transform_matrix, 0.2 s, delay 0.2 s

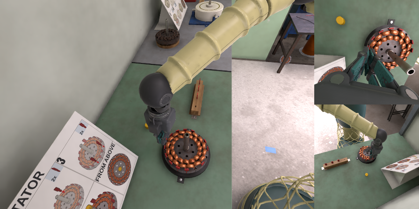R 703 234 108, -1 -1 -100, -98 -19 1, 2. Camera 499 454 640, 45 -47 -76, -79 -61 -9
matrix: 0.190 -0.982 -0.005 0.703 -0.982 -0.190 -0.007 0.234 0.006 0.006 -1.000 0.108; gripper: 0.002

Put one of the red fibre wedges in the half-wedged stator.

matrix: 0.191 -0.982 -0.005 0.701 -0.982 -0.191 -0.007 0.234 0.006 0.006 -1.000 0.091; gripper: 0.000
